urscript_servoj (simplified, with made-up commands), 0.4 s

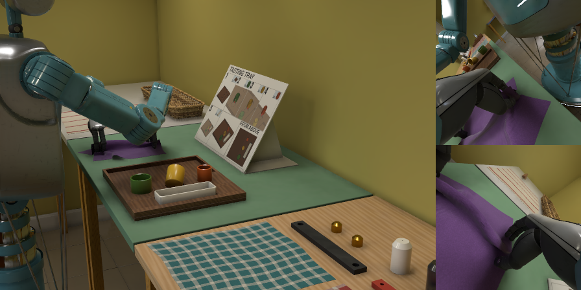R joints 63 1 -54 66 58 -66 -27, 551 76 815, 0 1 -100, 29 96 1, 52, tips 15 13 125, 21 79 125, 5 79 125. L joints 74 51 -86 117 96 -56 -51, 364 119 819, 1 -1 -100, 29 96 -1, 0, tips 16 -45 121, 21 -55 125, 3 -48 124. Torso joints 250. Base. Camera -462 -1595 1400, 59 75 -30, 78 -62 -2
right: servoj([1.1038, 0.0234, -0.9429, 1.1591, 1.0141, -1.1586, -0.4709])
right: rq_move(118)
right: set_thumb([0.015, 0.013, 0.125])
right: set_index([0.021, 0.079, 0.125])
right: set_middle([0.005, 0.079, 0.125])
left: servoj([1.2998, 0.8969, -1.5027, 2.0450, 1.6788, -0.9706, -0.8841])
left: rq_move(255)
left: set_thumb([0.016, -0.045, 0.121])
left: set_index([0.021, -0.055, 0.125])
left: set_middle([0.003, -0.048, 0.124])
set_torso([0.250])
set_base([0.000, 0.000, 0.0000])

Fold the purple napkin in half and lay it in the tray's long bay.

right: servoj([1.0941, 0.0249, -0.9429, 1.1527, 1.0158, -1.1474, -0.4807])
right: rq_move(172)
right: set_thumb([0.016, 0.018, 0.124])
right: set_index([0.021, 0.071, 0.125])
right: set_middle([0.004, 0.073, 0.125])
left: servoj([1.3003, 0.8965, -1.5020, 2.0429, 1.6811, -0.9716, -0.8862])
left: set_thumb([0.018, -0.063, 0.112])
left: set_index([0.020, -0.037, 0.117])
left: set_middle([0.005, -0.041, 0.120])
set_base([0.000, 0.000, 0.0004])
